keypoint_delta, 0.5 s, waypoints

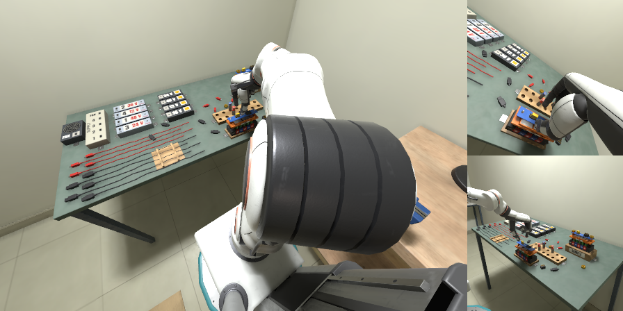R 26 439 604, -4 99 10, -41 -11 91, 21, tips 21 37 176, 22 96 178, 9 62 106, -14 57 93, -30 55 84. Base. Camera 589, 0 80 60, 100 0 0

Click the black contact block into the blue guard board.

R524497517497501493523501509t500500500i500500500m500500500r500499501l500501500 B500500500
